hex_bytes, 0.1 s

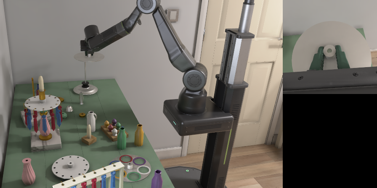R -274 613 1823, -18 72 67, 97 0 26, 23. Base. Camera 867, 2 43 90, 100 -6 0

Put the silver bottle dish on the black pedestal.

8247B084B800800800FF3800800800
